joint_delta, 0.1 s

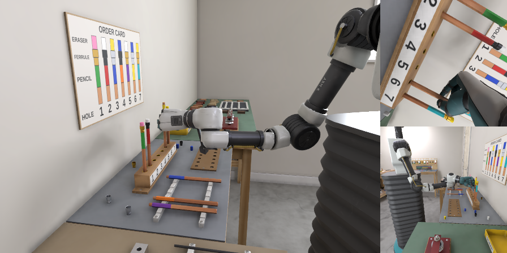R joints 10 16 85 -56 -45 -8, 522 -485 1024, 13 -97 -20, 99 13 1, 0, tips 16 36 124, 16 58 126, 7 44 67, -10 42 59, -21 41 53. Torso joints 439. Base. Camera 612 414 1254, -20 -95 -26, -98 21 -1

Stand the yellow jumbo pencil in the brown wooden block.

R498500493492505511500t501504499i500494498m500500500r499500500l501499500 B500500500
